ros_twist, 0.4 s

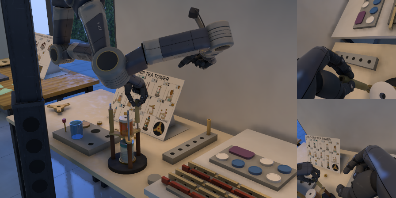R 384 -323 471, -44 63 -64, 82 57 0, 13, tips 15 27 124, 16 67 125, 6 43 74, -10 40 66, -21 39 59. L 291 -72 254, 6 2 -100, -95 31 -5, 5, tips 17 -36 124, 23 -53 124, 5 -60 125, -10 -43 56, -22 -42 51. Base. Camera -110 -1365 772, 31 89 -35, 94 -34 -2

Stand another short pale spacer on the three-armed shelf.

right_twist: {linear: {x: 0.000, y: 0.000, z: 0.000}, angular: {x: 0.00, y: 0.00, z: 0.00}}
right_gripper: {position: 0.013}
right_thumb: {thumb_x: 0.000, thumb_y: 0.000, thumb_z: 0.000}
right_index: {index_x: 0.000, index_y: 0.000, index_z: 0.000}
right_middle: {middle_x: 0.000, middle_y: 0.000, middle_z: 0.000}
right_ring: {ring_x: 0.000, ring_y: 0.000, ring_z: 0.000}
right_little: {little_x: 0.000, little_y: 0.000, little_z: 0.000}
left_twist: {linear: {x: 0.000, y: 0.000, z: -0.045}, angular: {x: 0.00, y: 0.00, z: 0.00}}
left_gripper: {position: 0.000}
left_thumb: {thumb_x: -0.002, thumb_y: 0.002, thumb_z: 0.000}
left_index: {index_x: 0.000, index_y: -0.002, index_z: 0.003}
left_middle: {middle_x: 0.000, middle_y: 0.000, middle_z: 0.000}
left_ring: {ring_x: 0.000, ring_y: 0.000, ring_z: 0.000}
left_little: {little_x: 0.000, little_y: 0.000, little_z: 0.000}
cmd_vel: {linear: {x: 0.000, y: 0.000}, angular: {z: 0.000}}
